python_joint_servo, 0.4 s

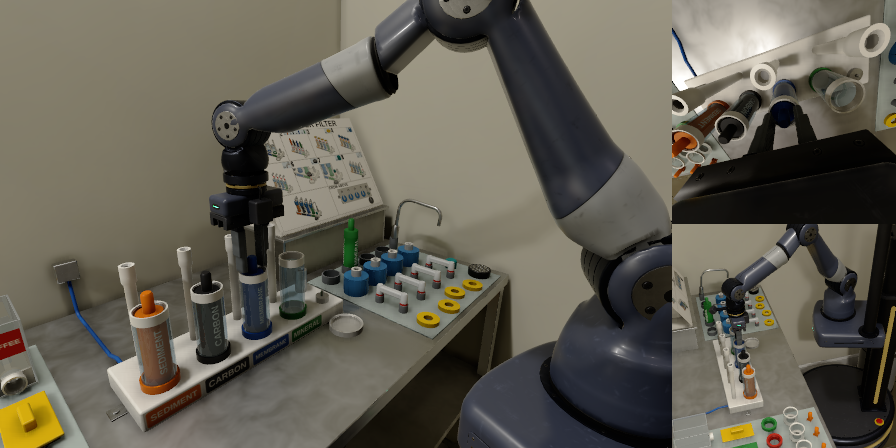R joints -38 43 67 0 71 21, 479 329 167, 0 0 -100, 29 -96 0, 29. Torso joints 453. Base. Camera -82 498 418, 82 -49 -31, -51 -86 1
arm.servo_j([-0.664, 0.745, 1.166, 0.002, 1.232, 0.365])
arm.gripper.move(0.029)
torso.move(0.453)
base.move(0.000, 0.000, 0.000)

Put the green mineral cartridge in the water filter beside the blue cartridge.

arm.servo_j([-0.637, 0.685, 1.093, 0.002, 1.365, 0.338])
